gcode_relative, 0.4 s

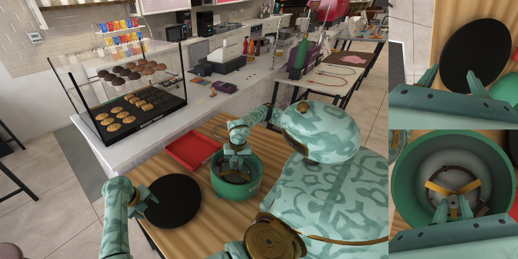R 394 -47 96, -1 0 -100, 75 66 0, 27. L 533 345 68, 0 -31 -95, 0 -95 31, 69. Base. Camera 90 442 730, 61 -52 -59, -69 -72 -8

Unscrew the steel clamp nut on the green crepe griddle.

T1 G91 G1 X0.1 Y0.4 Z0.0 A-0.2 B-0.1 C48.7 S0.0
